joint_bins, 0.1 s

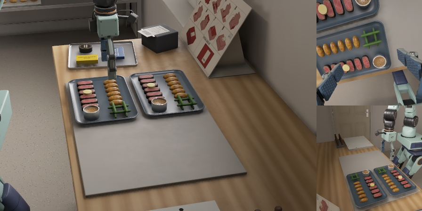R joints -32 25 13 105 -7 50 39, 381 319 176, 1 1 -100, 15 -99 -1, 123. Torso joints 382. Base. Camera 410 -1186 894, 7 87 -50, 100 -8 0

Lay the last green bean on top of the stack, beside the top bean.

124 128 129 127 128 129 133 255 128 128 128 128
